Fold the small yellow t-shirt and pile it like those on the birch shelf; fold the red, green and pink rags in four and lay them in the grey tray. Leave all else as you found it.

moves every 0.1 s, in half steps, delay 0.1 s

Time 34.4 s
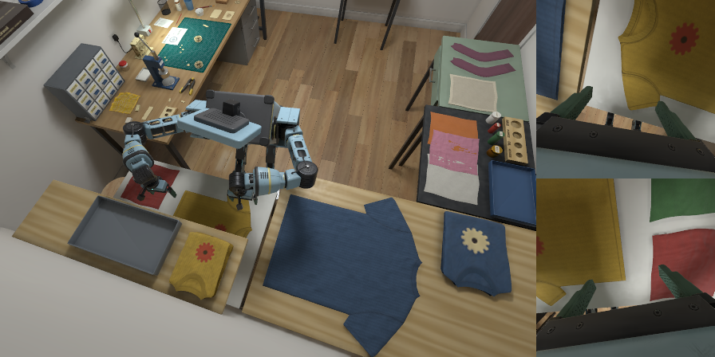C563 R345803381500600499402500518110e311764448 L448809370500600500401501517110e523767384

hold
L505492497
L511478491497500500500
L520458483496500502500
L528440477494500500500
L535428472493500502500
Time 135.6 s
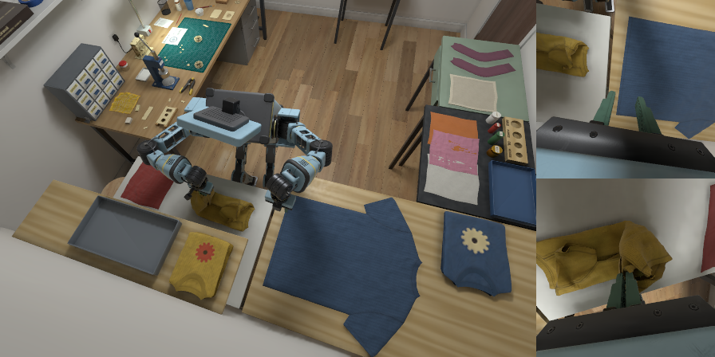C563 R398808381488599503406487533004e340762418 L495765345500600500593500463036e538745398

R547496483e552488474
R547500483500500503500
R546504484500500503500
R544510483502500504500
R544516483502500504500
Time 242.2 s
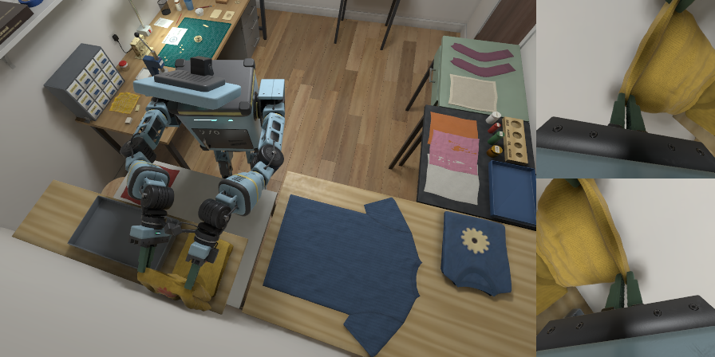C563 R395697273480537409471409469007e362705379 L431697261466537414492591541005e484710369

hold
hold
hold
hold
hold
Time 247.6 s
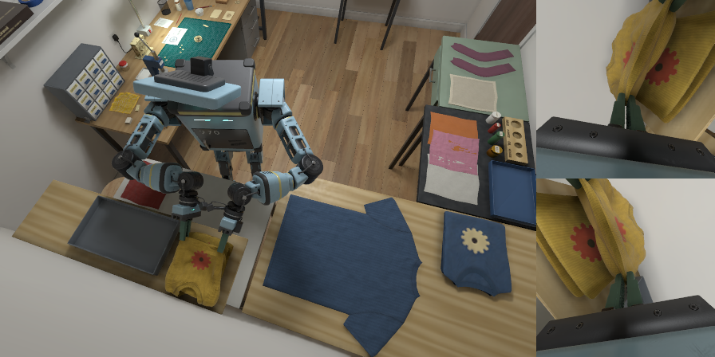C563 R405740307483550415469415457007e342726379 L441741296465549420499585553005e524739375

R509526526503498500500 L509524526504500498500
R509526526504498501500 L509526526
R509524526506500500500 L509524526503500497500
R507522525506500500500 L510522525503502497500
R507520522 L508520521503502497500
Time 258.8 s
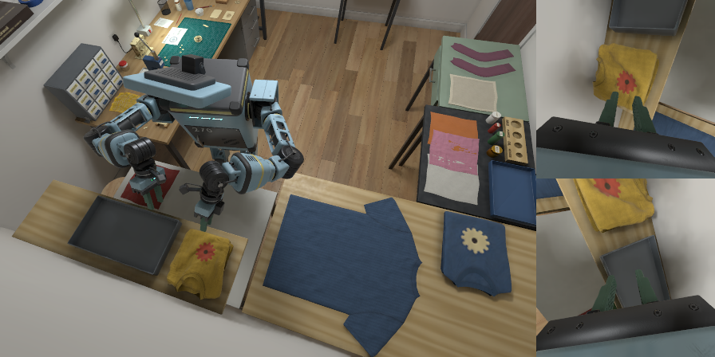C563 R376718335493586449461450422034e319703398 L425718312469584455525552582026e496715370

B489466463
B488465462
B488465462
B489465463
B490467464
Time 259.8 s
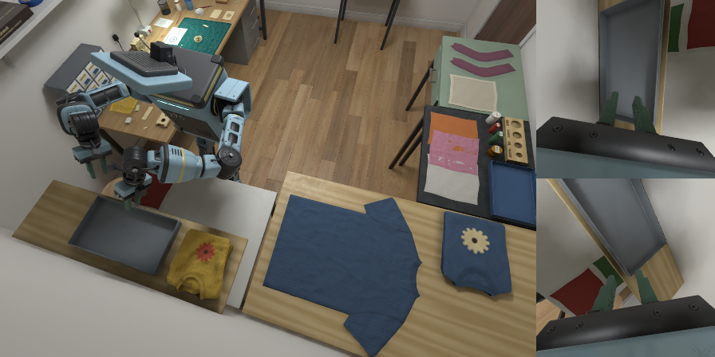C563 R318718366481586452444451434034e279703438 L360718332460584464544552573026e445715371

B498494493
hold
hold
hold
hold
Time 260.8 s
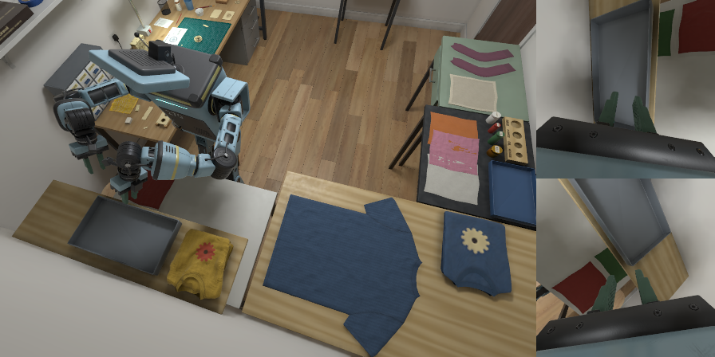C563 R314720372483588456444455431034e273704444 L357721340463587468545547576029e440715371

R476550567522484487500e449524543 L499550592523492483500e489500501
R474560565525484487500 L497560588524492481500e489496501
R472564558521486489500 L493564577522492484500e489494501
R471566551516488490500 L489566567516492488500e489498501
R466576547512490495500 L484574561514494491500e484514500
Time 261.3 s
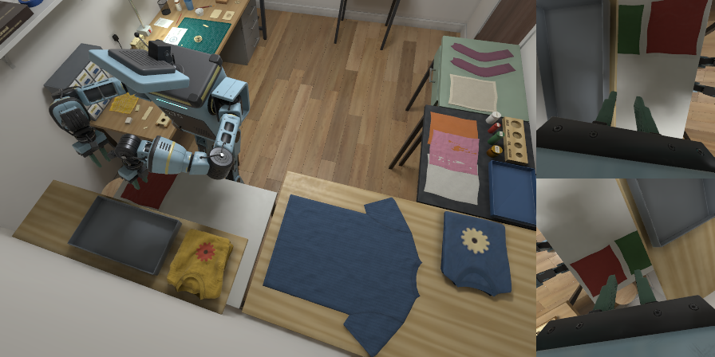C563 R307736389498596472450475417031e261711455 L355736362477596483544525586031e438715371

R464578543510492498503 L479578554509496492503
R466580539510494498500 L476582548508494494500
R464588538510494498500 L473588546507494495500
R464588535508492499500 L473588543507496495500
R464588535508492499500 L473588543507496495500
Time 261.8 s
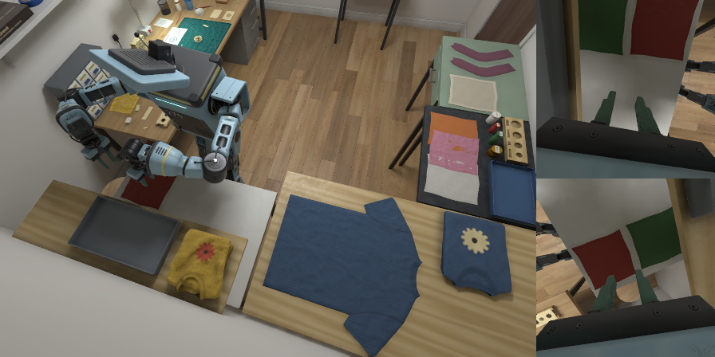C563 R296760401502598482457485411034e250726470 L348760377485598490541515590034e430725371

R464588535510494498500 L473588546507494495500
R464588538508494497500 L473586546507494495500e465538506
R464586538507494498500e485528548 L473584546505496494500
R464584538506494500500e487524548 L472584547505496494500
R464582538507494501500e490524545 L472584550505496497500
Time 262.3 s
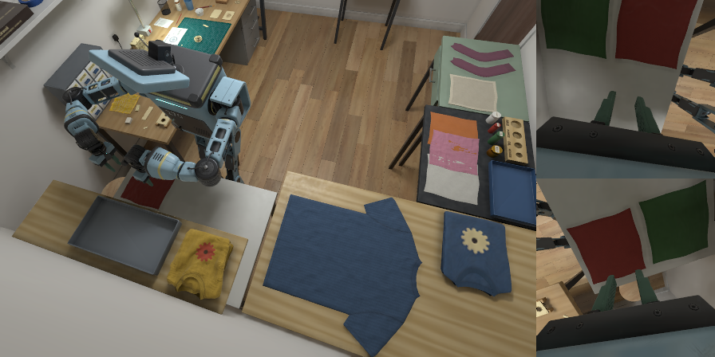C563 R287782409505599489462492408034e246734480 L341781388490599495537509592034e422734373

R466584539507494501500 L473584548505496497500
R465586536506496500500 L473586546505496497500
R467584535506496500500 L473584543505496497500
R468584533506494500500 L474584541505494497500
R472586531506494500500 L478586537504494496500
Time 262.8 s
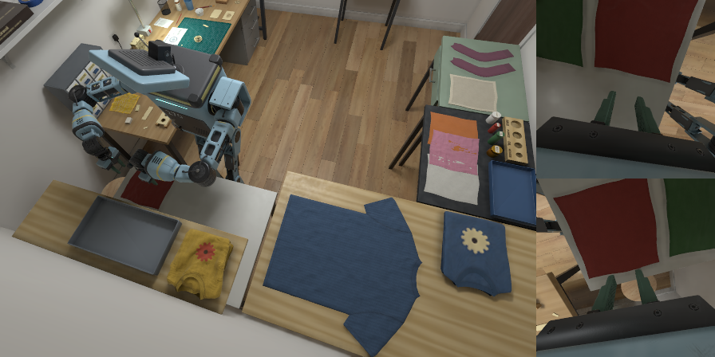C563 R277807420505600496467498406034e244743492 L333807401494600500533502595034e410750379

R476588527504496501500 L482588529
R480588522 L484586524503498500500
R487582518e504520504 L488580519e484536524
R490572515 L491570513500500500500
R492552509500500500500 L493552507
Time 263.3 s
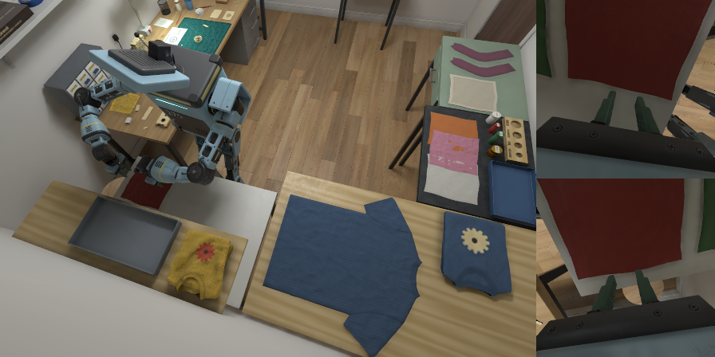C563 R272829425505600498469500405034e245749495 L329829407495600502531500595034e404761386

R495536506 L496536504
R499516501 L499516501
hold
L500500500
hold
R500504500 L500504500
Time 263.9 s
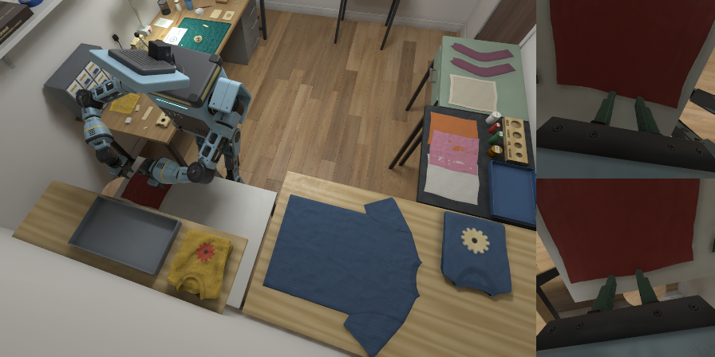C563 R272834426505600498469500405034e246751495 L328834408495600502531500595034e403764388

R496518499 L498518496
R494534498 L498534493
R496540496 L498540493
R497534497 L498534493
R499518499 L498518496
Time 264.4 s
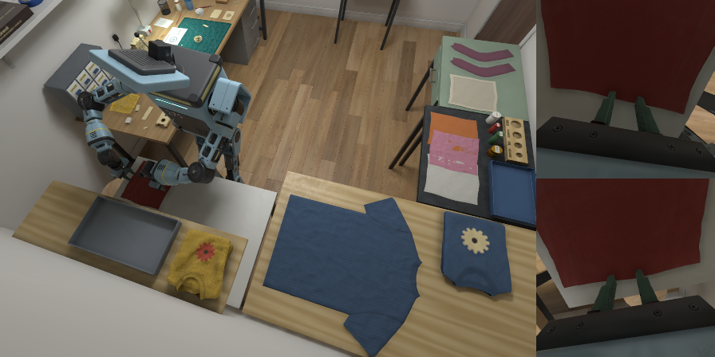C563 R271841425505600498469500405034e247754493 L328841406496600502531500595034e403767390

R500506500
L500500500
hold
L500502500
R500502500
R500504500 L500504500
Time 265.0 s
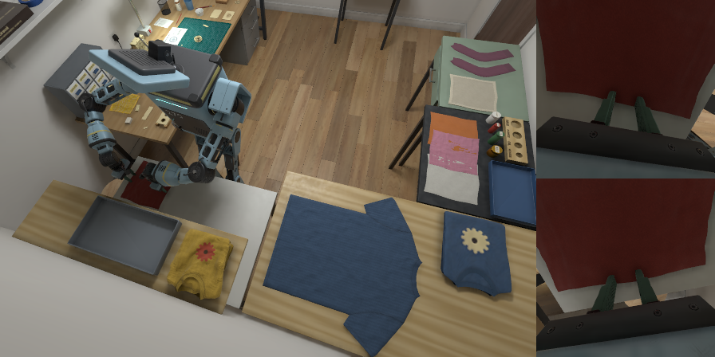C563 R270842425505600498469500405034e247755493 L328843406495600502531500595034e403768391

R500504500
hold
hold
R500502500 L500502500
R500504500 L500504500
R500504500 L500504500
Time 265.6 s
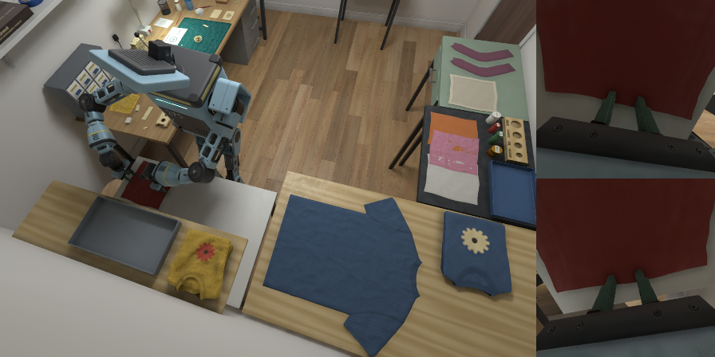C563 R271843425505600498469500405034e247755493 L328843406495600502531500595034e403768391

hold
hold
R500502500 L500502500
R500504500 L500504500
R500504500 L500504500
hold
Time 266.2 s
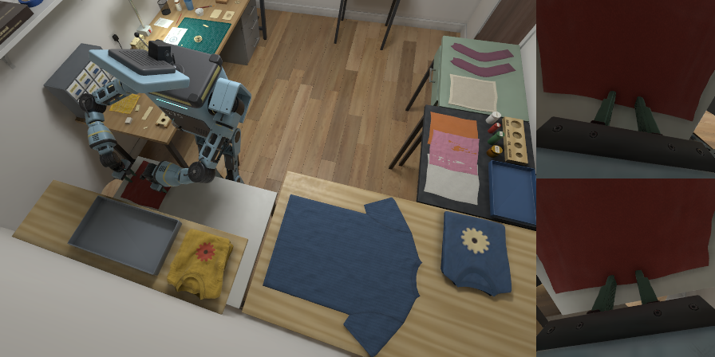C563 R270844425505600498469500405034e247755493 L328844406495600502531500595035e403769391

hold
L500504500
L500506500
hold
hold
R500504500500500500495 L500506500500500500495
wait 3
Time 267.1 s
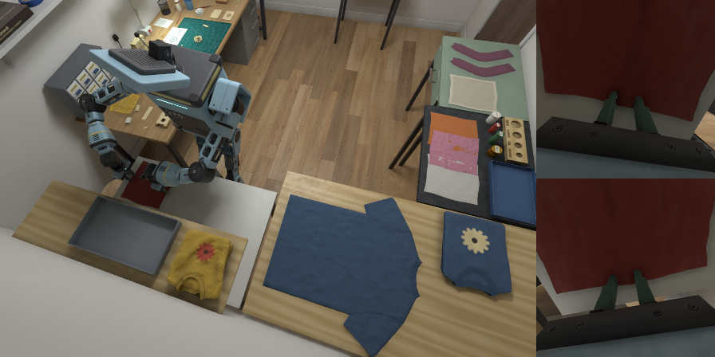C563 R271844425505600498469500405030e247755493 L328844406495600501531500595030e403769391

R500504500501500499493 L500506500500500500493
hold
hold
hold
R499504501500500500494 L500506500500500500494
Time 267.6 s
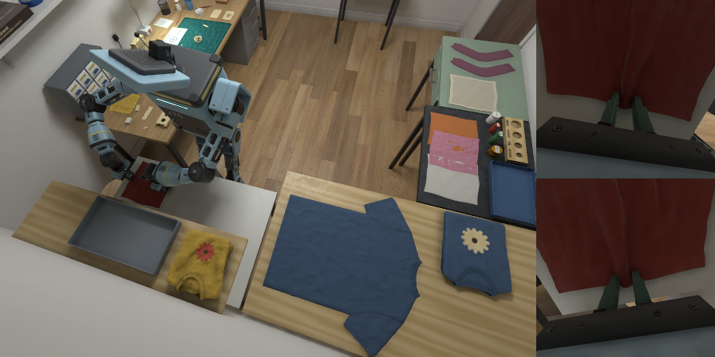C563 R271844425505600498469500405023e247755492 L328844406495600501531500595023e403769391

hold
L500506500500500500497
hold
R499504501500500500493 L501506499500500500496
hold
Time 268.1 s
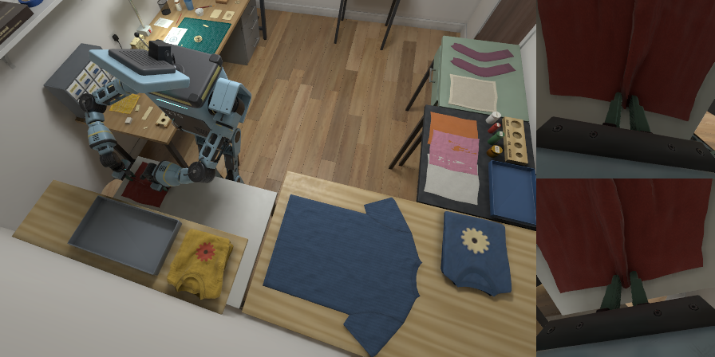C563 R271844425505600498469500405017e247755492 L327844406495600501531500595015e403769391

L501506499500500500497
hold
R500504500500500500495 L501506499500500500495
R500504500500500500495
hold
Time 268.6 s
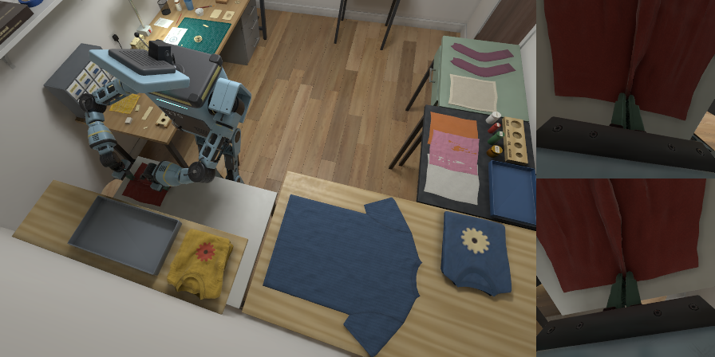C563 R270844425505600498469499405003e247755493 L327844406495600501531500595002e403769391

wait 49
R500494500 L501496499
R500482500 L501484499
R499468499500502500500 L500466497500502500500
R501456499 L501454496
R504450498500504500500 L502446494500504500500e504468480
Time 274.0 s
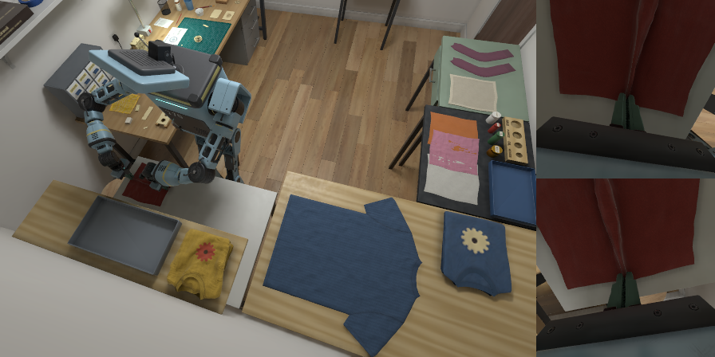C563 R270840425505600498468499405003e247754494 L327841406495600501532501595002e403767390

R504444498499508501500 L502442491497508500500e503464479
R507440495496510502500 L503440484496510502500e506464478
R511440496495512503500 L504440480495510503500
R515440495495512503500 L507440471495510503500
R519442493493512502500 L509444468493512502500
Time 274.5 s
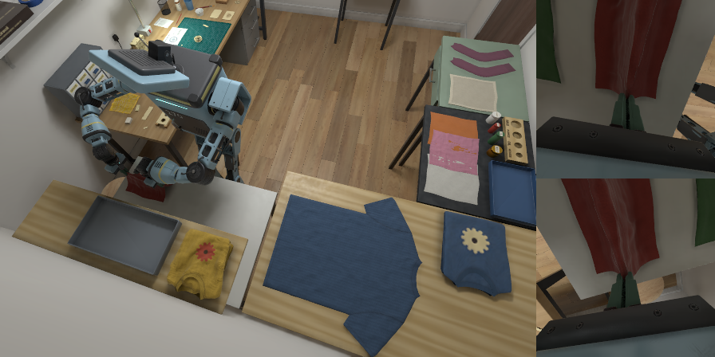C563 R272825424503600494461496408003e245748497 L328825402493600498538504592002e405758384

R522450493492514503500e496480502 L509450463492514503500
R525458490490516505500 L509458460490514505500
R533462487486520509500 L513464452486518509500
R541466483484522512500 L515466444484522512500
R550470477482524514500 L520470435481522513500
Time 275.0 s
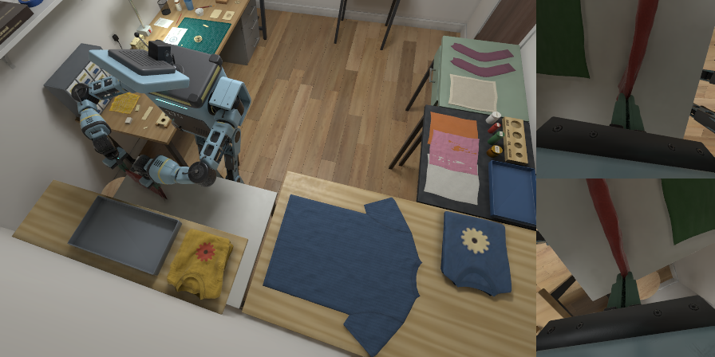C563 R280811422495599484447483417003e244745496 L331811391486599489551516584002e414749377

R555474474482526514500 L523474432480522514500
R555482474482526514500 L523482432481522515500
R554490475482524514500 L520490435484522515500e560486483
R552498474483524517500 L517498438483522517500
R552502471484524518500 L516502439483522519500
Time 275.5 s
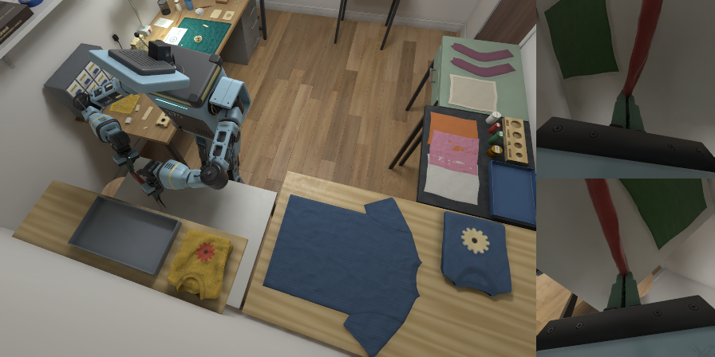C563 R294805415477593470434463435003e249751479 L337805373470593477564537568002e430745372

R552506471486524519500 L516508439484520521500
R552510471486524519500e557534411 L516510442486520519500
R548516473487520518500 L514514448487518518500
R541516475488518516500 L513514455488516516500
R530516481492514512500e545520452 L509514468489512512500
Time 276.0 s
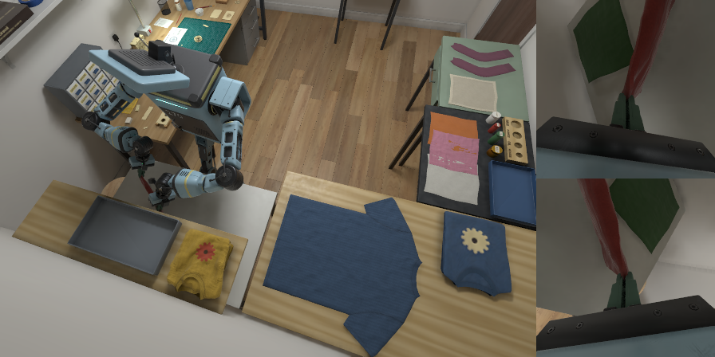C563 R307807408457583465430445454003e261759461 L341807359452583473567555551002e443747372

R522510487493508507500e530504466 L504510477493508507500
R510504495496504504500e514498481
R501502499 L500502497499500501500
hold
R500500500
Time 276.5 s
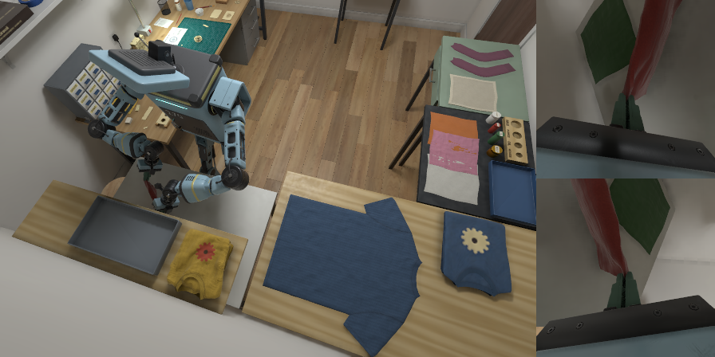C563 R311809405449578465431438463003e268761453 L343809353445579471566562543002e447749373

hold
hold
hold
hold
hold
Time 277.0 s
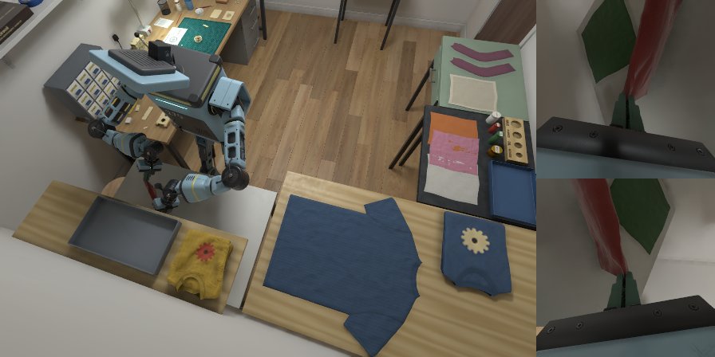C563 R312809405449578465431438463003e268761453 L343809353445579471566562543002e447749373

hold
hold
hold
R504506504 L504506504
R512512508e505496491 L512512508
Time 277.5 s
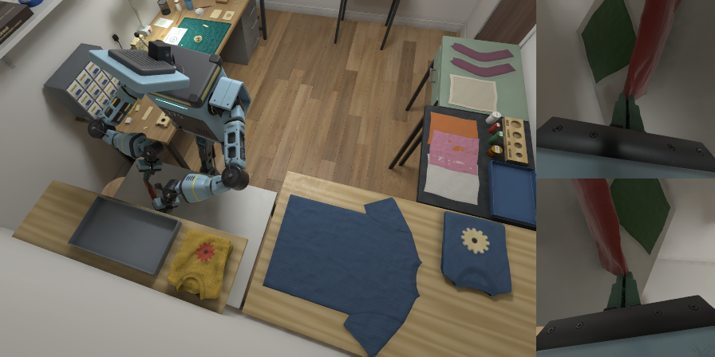C563 R312809405449578465431438463003e268761453 L343809353445579471566562543002e447749373

R520520510e512490481 L519520512
R526524513e517490478 L525526514
R531530516e521496476 L531532516
R532530518e525496474 L534532519
R534532519e527498473 L535534520501502501500
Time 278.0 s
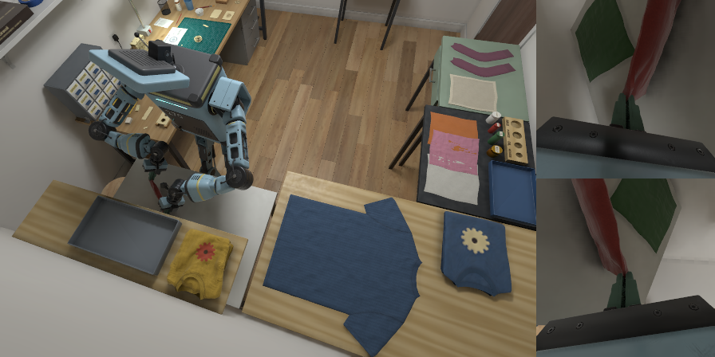C563 R318816409449578465431438463003e273760447 L349816357445579471566562543002e454753375

R534532519e531498471 L532530521
R535532520e534500471 L532532521
R535530520e537500474 L532530518
R535530520500500500500e538504475 L534532519499500501500
R532532521e538514481 L534530519
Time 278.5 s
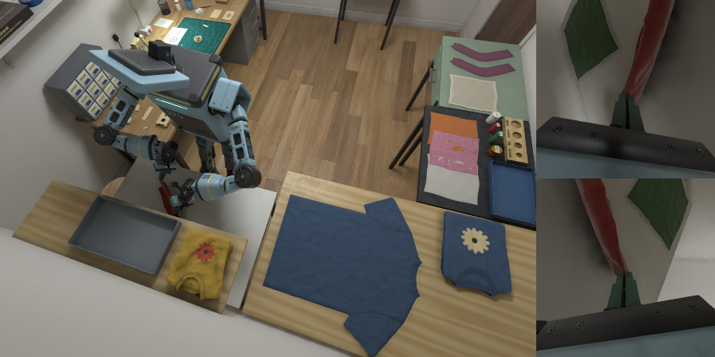C563 R326824414449578465431438463003e281760441 L357824362445578472566562543002e460757377

R534532522 L535532520
R535528520499500501500 L535530520
R535528520 L534530522499500501500
R535530520 L535528520
R535528520499500501500 L535528520
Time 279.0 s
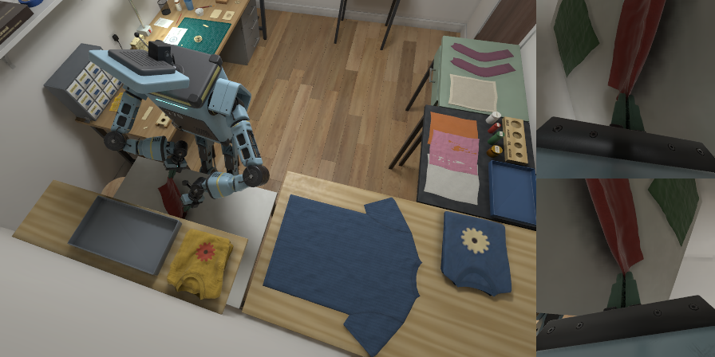C563 R336833420448577464432437463003e292768438 L367833368444578471565563542002e470763383

R535528520 L535528520500500503500
R534526519 L532526521
R529522518 L528520517
R521516513 L519514512
R513510509 L515512508
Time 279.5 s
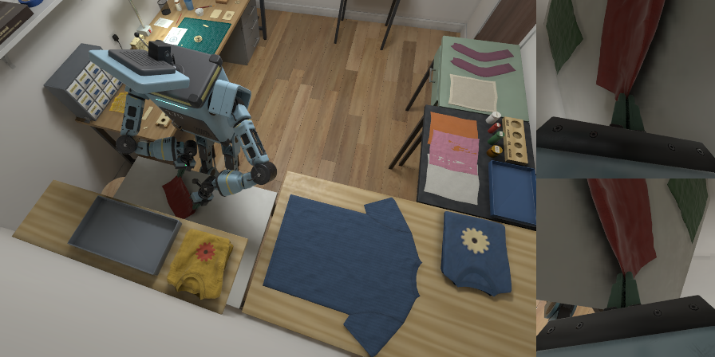C563 R345840425447577464432436463003e301775439 L376839373443577471564564542002e477765388

hold
hold
L500500500
hold
R500500500499500501521 L500500500500500500522
R500498500 L500496500
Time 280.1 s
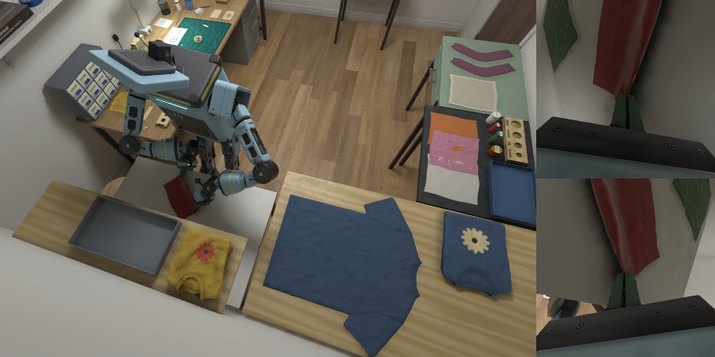C563 R346840426447577464432436464003e302776439 L377840374443577471564564542004e478766388

R500494500 L500494500
hold
R500498500
L500500500
hold
L500498500
R506496502501500499500 L504496501
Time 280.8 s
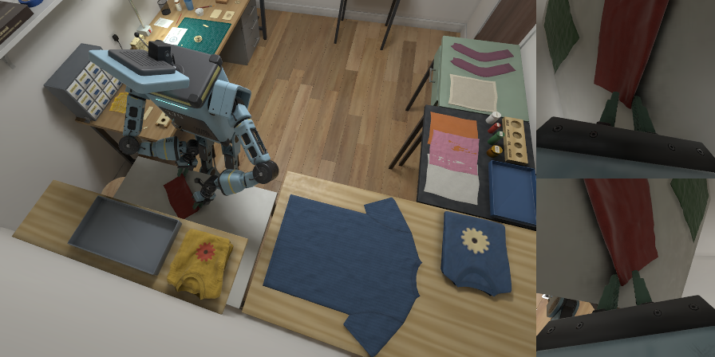C563 R346840426447576463432436464024e302776439 L377840374443577471564564542024e478765388

R510490506e508494494 L509490502500500497500
R515484510503500497500e512482487 L513484503501500496500
R518480510504500496503e513474479 L516480506504500496500
R516478509504500493503e509474481 L516478509504500496500
R513478506504498493500e502474483 L515478510502500494503
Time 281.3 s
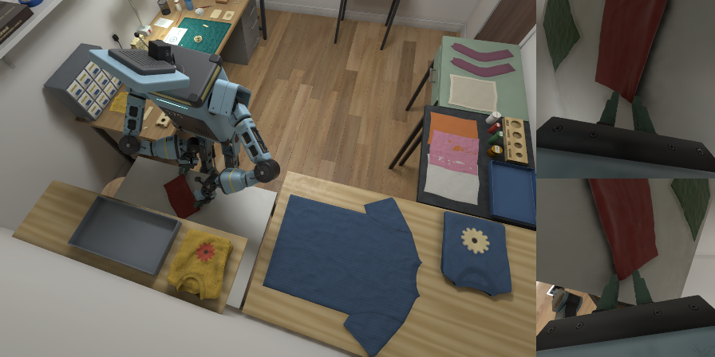C563 R349836428449579465431439462027e304771436 L380836375445579472566561543024e481761388

R506476500505492491500e494462479 L509476511505494491500
R500478494508486491500e484450478 L507478514509486490500
R489478485509480490500e464446487 L505476515512480489500
R483476477509474487503e445444496 L503476518512478489500
R475476470510472485500e431442506 L501478520513476488500
